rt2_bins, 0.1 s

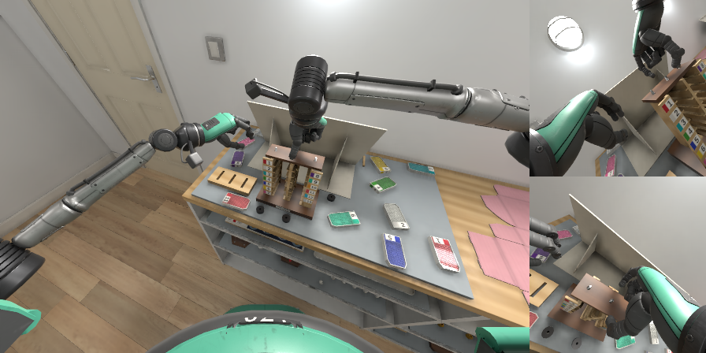R 481 -85 236, -2 3 -100, 92 -38 -3, 41, tips 15 9 117, 15 86 118, 6 43 74, -10 40 66, -22 39 59. L 547 61 216, 39 -51 -76, -47 60 -64, 23, tips 15 -28 125, 24 -66 126, 7 -65 126, -10 -40 66, -21 -39 59. Base. Head 0 45. Camera 101 0 540, 67 0 -74, 0 -100 0

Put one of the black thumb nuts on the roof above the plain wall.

0 128 128 132 128 128 128 145 128 128 128 128 128 128 128 129 129 128 128 128 128 128 128 128 128 128 128 128 128 194 128 128 128 128 128 128 128 128 128 128 128 128 128 128 128 128 128 128 128 128
